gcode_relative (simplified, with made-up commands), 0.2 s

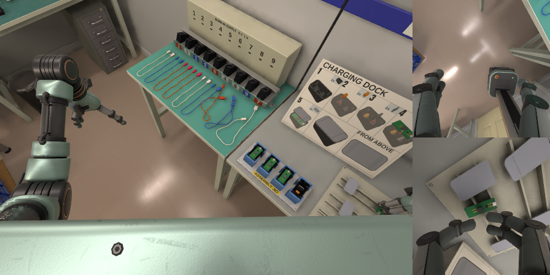R 249 -688 849, 9 7 -99, -33 94 4, 16, tips 0 -17 130, 12 16 131, -12 15 131. L 506 359 1050, 0 0 -100, 0 -100 0, 126, tips 0 75 145, 12 -74 147, -12 -74 147. Base. Camera 117 -3 1645, 47 -1 -88, -1 -100 0

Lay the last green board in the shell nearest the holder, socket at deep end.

T1 G91 G1 X-0.8 Y-1.0 Z-5.5 A0.0 B0.0 C0.0 S16.3
